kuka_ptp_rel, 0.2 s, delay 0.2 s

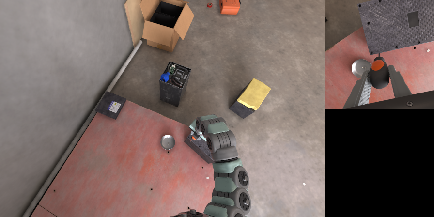R joints 27 0 29 26 58 -32 54, 359 -278 373, 0 1 -100, -93 -36 0, 35. Torso joints 94. Base. Head -26 69. Camera 270 -24 1287, 33 -16 -93, -43 -90 0

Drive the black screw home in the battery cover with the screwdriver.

PTP_REL {A1 4.36, A2 0.54, A3 1.31, A4 1.73, A5 3.99, A6 -1.30, A7 -16.27}
GRIP(24.6)
